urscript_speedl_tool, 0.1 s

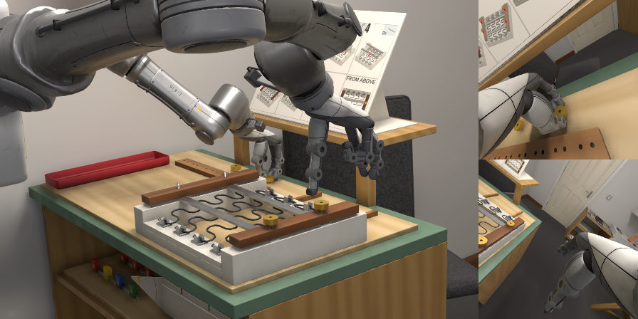R 136 357 1169, 0 100 0, 82 0 58, 104, tips 9 -10 133, 26 112 135, 7 113 135, -11 43 72. L 43 563 1885, 2 100 2, -64 3 -77, 20, tips 15 -31 134, 26 -67 135, 7 -68 135, -11 -44 68. Base. Camera 592, -1 26 96, 100 5 0

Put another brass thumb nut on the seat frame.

speedl(in_tool([0.031, 0.034, 0.000, 0.00, 0.00, -0.26]), a=5) # right
rq_move(24) # right
set_thumb([0.000, 0.040, 0.000]) # right
set_index([0.000, -0.030, 0.000]) # right
set_middle([0.000, -0.040, 0.000]) # right
set_ring([0.000, 0.000, 0.000]) # right
speedl(in_tool([0.000, -0.004, -0.089, 0.00, 0.00, 0.00]), a=5) # left
rq_move(243) # left
set_thumb([0.000, 0.000, 0.000]) # left
set_index([0.000, 0.000, 0.000]) # left
set_middle([0.000, 0.000, 0.000]) # left
set_ring([0.000, 0.000, -0.010]) # left
set_base([0.000, 0.000, 0.00])
